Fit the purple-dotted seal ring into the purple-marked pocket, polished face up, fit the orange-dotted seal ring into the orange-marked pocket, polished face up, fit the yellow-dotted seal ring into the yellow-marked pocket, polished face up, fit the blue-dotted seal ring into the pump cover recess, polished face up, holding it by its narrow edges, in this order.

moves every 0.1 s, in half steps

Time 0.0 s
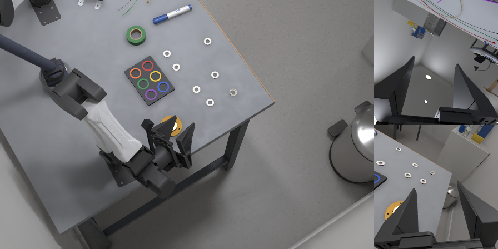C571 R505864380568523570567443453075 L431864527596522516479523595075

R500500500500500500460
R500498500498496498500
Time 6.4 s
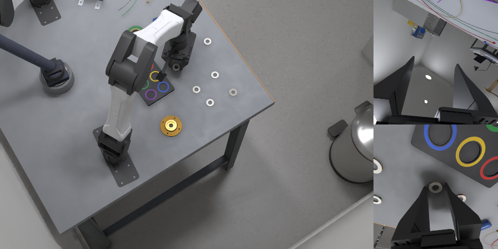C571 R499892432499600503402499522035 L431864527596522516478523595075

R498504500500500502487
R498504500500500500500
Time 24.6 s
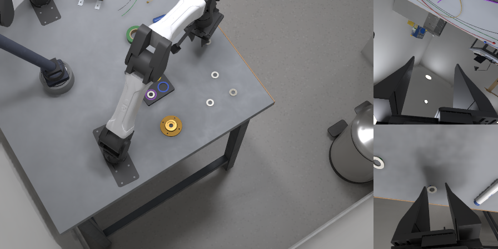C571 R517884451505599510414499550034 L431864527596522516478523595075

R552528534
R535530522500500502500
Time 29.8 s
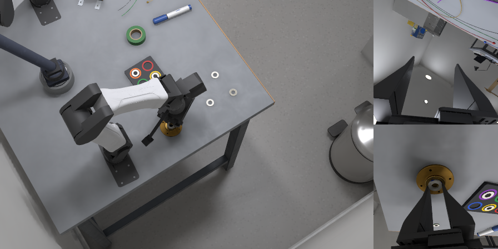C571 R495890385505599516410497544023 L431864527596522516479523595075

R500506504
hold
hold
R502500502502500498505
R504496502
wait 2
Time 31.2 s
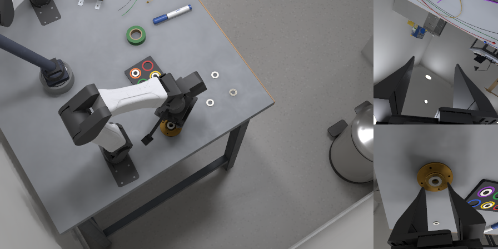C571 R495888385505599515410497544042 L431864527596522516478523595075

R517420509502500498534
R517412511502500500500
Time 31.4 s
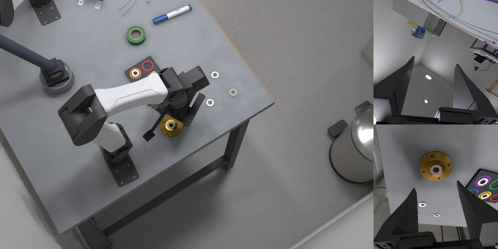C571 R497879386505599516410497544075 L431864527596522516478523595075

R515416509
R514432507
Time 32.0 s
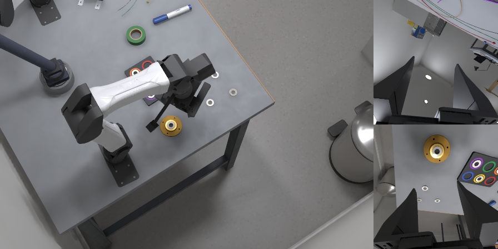C571 R499866387505599516411497545075 L431864527596522516478523595075

hold
hold
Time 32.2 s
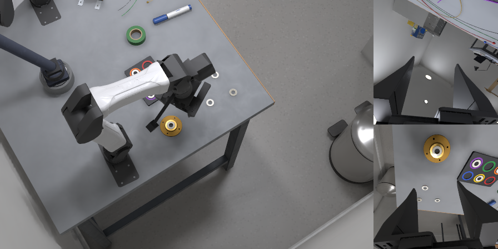C571 R499865387505599516411497545075 L431864527596522516478523595075

hold
R500496502
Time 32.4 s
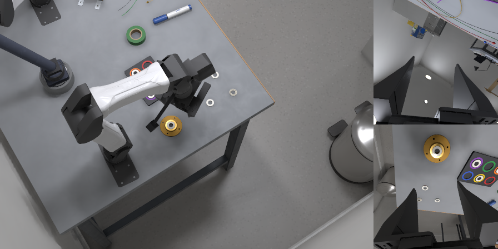C571 R499865387505599516411497545075 L431864527596522516478523595075

hold
hold
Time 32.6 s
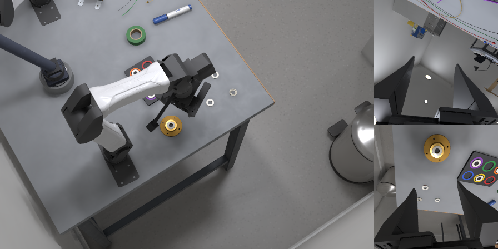C571 R499865387505599516411497545075 L431864527596522516478523595075

hold
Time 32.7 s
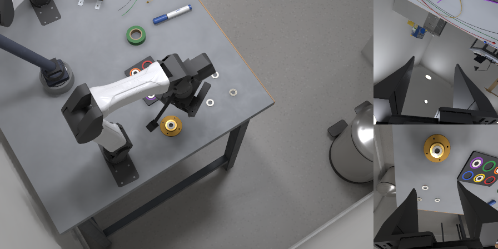C571 R499865387505599516411497545075 L431864527596522516478523595075

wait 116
R498498500
done
